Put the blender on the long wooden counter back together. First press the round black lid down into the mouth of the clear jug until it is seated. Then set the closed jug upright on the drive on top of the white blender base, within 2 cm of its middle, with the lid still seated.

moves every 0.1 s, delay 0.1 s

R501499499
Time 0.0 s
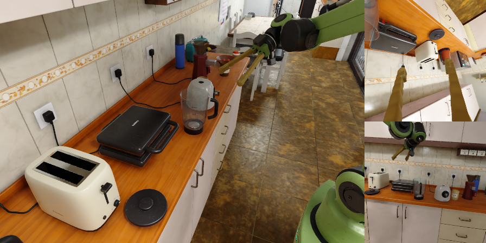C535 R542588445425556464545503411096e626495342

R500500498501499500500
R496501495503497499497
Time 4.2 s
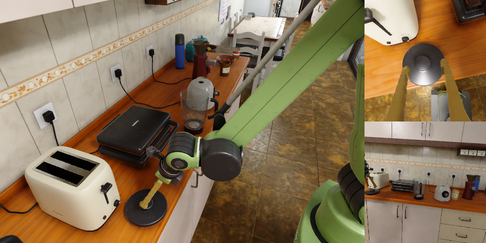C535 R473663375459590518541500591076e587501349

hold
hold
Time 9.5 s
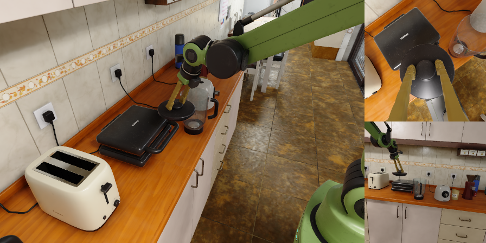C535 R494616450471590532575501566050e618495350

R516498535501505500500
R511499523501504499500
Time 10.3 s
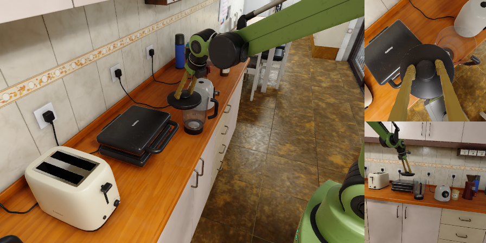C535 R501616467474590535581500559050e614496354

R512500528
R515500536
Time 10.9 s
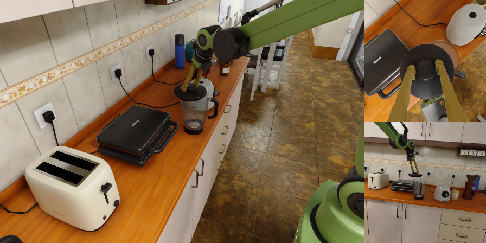C535 R509617487474590535580500559050e610497362

R510510522
R505514508
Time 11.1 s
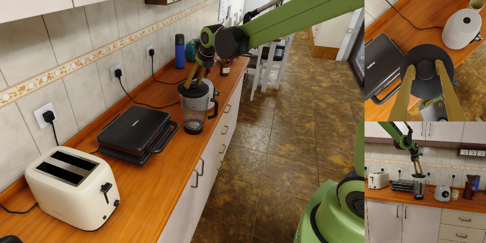C535 R512618495474590535580500559050e609498367

R502514500
R501511499
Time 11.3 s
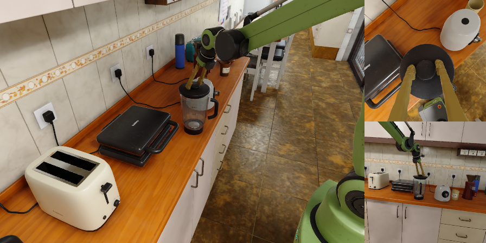C535 R513621497474590535581500559050e607499369

R501509500
R501509499
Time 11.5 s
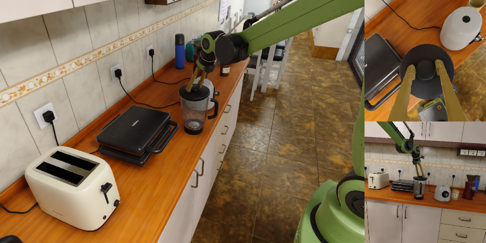C535 R513624497474590536581500559050e606499371

R500511500
R500512500
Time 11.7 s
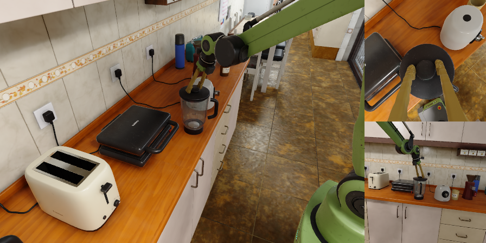C535 R514625497474590536581500559050e606500371

R500513500
hold
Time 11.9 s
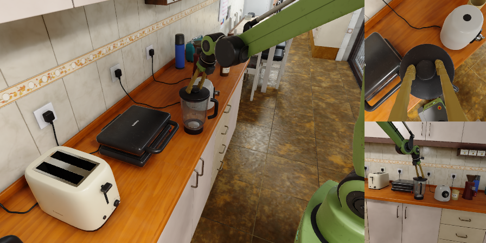C535 R514625497474590536581500559050e606500371

hold
R500510500
R500506500
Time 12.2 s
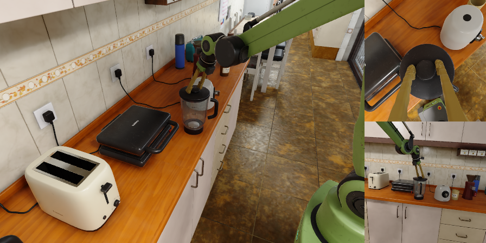C535 R514625497474590536581500559050e606500371

R500502500
R501499499
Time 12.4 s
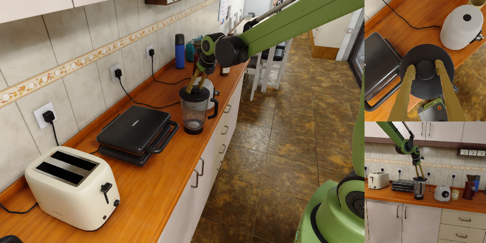C535 R514625497474590536581500559050e606500371

R501498499
hold
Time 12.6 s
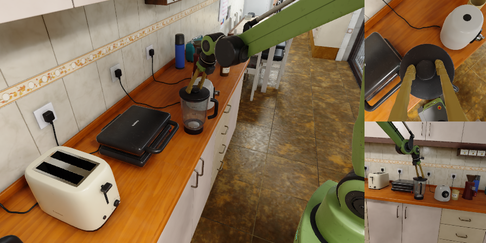C535 R514625497474590536581500559050e606500371

hold
R501498499500500500510
hold
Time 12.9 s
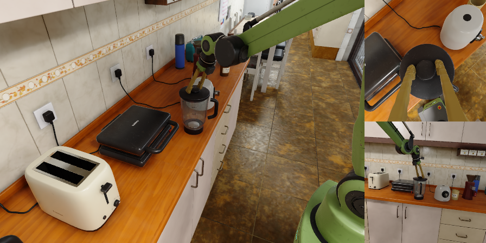C535 R514625497474590536581500559050e606500371

hold
hold
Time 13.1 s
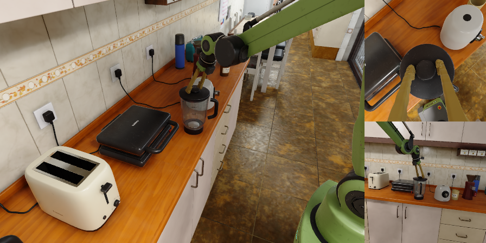C535 R514625497474590536581500559057e606499371

R501495500
R501488500500501500500
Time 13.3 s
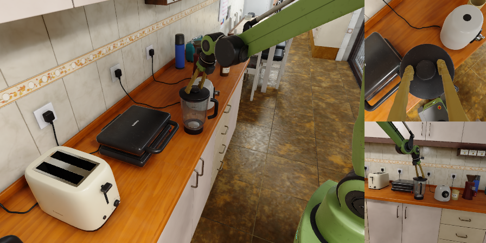C535 R514625497474590536581500559060e606499371

R503478498499504500500
R506467496499507500500
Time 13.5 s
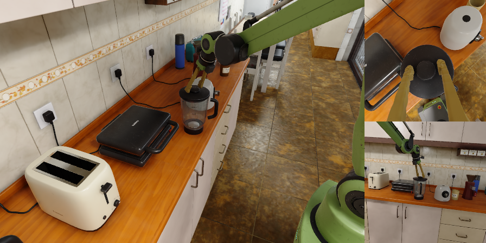C535 R514623497475590536581500559060e607499370

R515469492500510499500
R526483485500514499500
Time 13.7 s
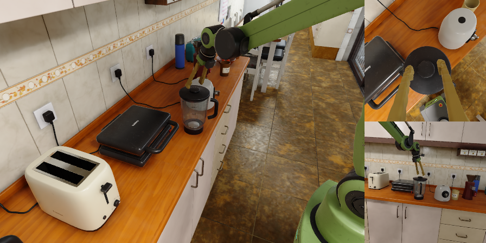C535 R514617496476590536584500555060e609498367

R533495481501516500495
R536499479501517500500
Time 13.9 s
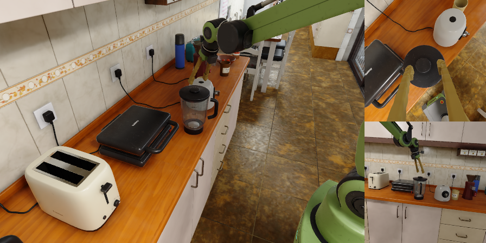C535 R519613494481591538589500546060e612497362

R537501479501517499488
R536503480501517499500
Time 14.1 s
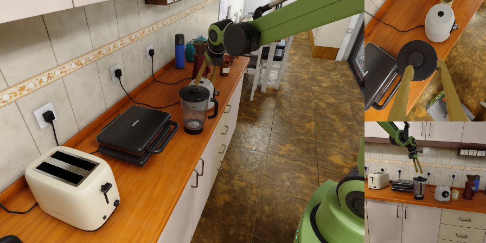C535 R527613489485590541594500535058e617496356

R534508481502517500491
R531514482502518500500
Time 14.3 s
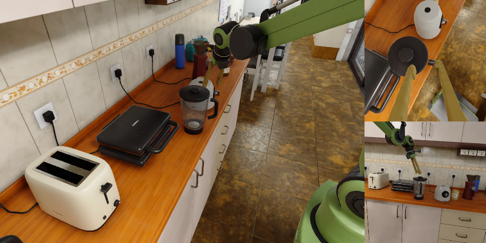C535 R534613485491590543597499523048e620495351

R522524488502516500495
R509538495503513500500
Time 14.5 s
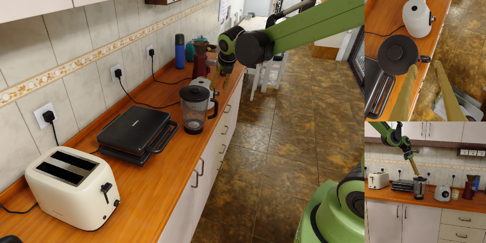C535 R541616481496589546600499510041e622495348

R499545501502511500500
R494544504501509500500
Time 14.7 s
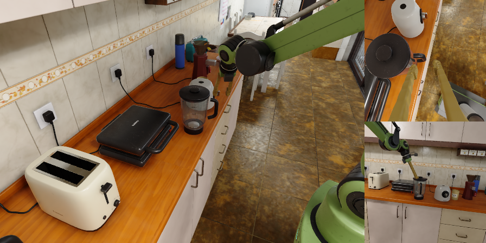C535 R543624480501588548600499500039e620495351

R494535504501507500500
R496524503501504500500
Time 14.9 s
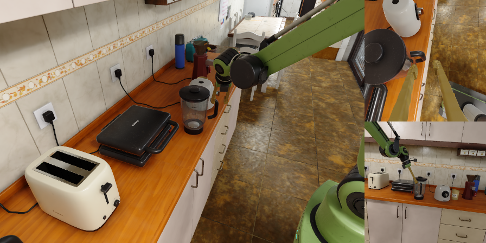C535 R542636481505587549600500491039e611497362

R498514501500502501500
hold
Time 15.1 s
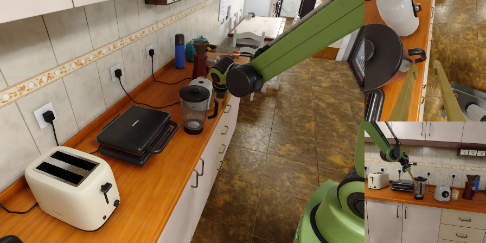C535 R540641482506586550599500489039e608498365

hold
hold
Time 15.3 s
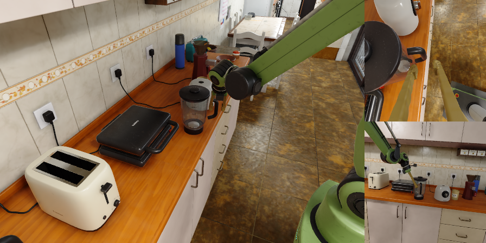C535 R540642482505587550599501488039e608498365

hold
R501503506
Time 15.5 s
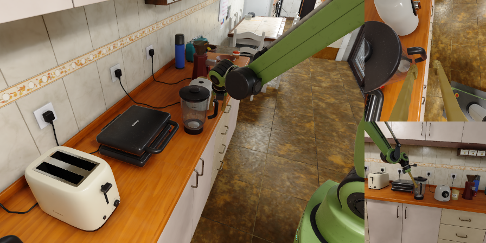C535 R541642482505587549599500489039e608498365

R502508513
R502513520
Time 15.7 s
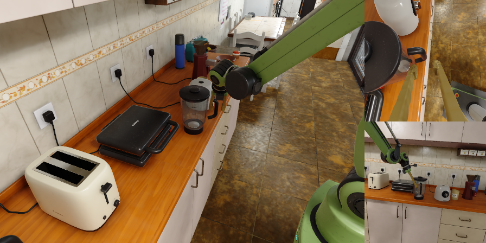C535 R541642483505587550599500489039e607498366

R503514521500499500500
R503515519
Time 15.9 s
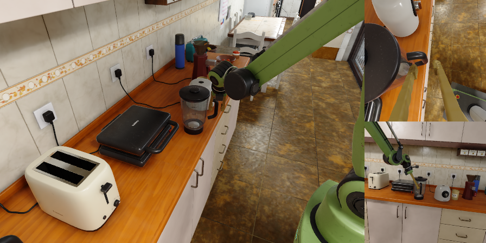C535 R541646488505587549599501489039e604500372

R503514516
R503512513
